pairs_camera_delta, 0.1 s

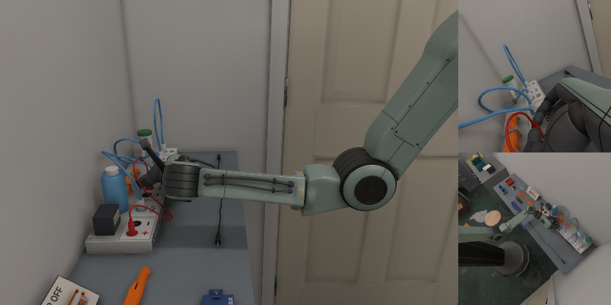R -211 66 944, -75 31 58, 48 -35 81, 0, tips 22 42 128, 24 68 130, 8 54 76, -14 52 67. Base. Camera 467, 0 -93 -37

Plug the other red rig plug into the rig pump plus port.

position x=+0 y=+3 z=+1 grip=+1 thumb thumb_x=+1 thumb_y=+8 thumb_z=-3 index index_x=+1 index_y=-8 index_z=-5 middle middle_x=+0 middle_y=+0 middle_z=+0 ring ring_x=+0 ring_y=+0 ring_z=+0 | base forward=+0 left=+0 turn_left=+0.0
